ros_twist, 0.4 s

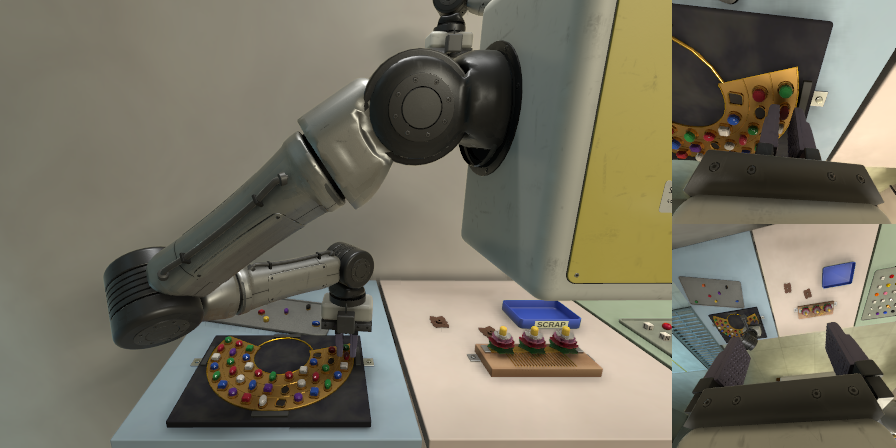R 525 46 569, 0 0 -100, 0 -100 0, 94. L 268 281 46, 0 0 -100, -11 -99 0, 15. Camera -340 317 456, 97 -2 -25, -2 -100 1

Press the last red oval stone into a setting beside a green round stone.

right_twist: {linear: {x: 0.000, y: 0.000, z: 0.000}, angular: {x: 0.00, y: 0.00, z: 0.00}}
right_gripper: {position: 0.094}
left_twist: {linear: {x: 0.001, y: 0.000, z: -0.001}, angular: {x: 0.00, y: 0.00, z: 0.00}}
left_gripper: {position: 0.000}
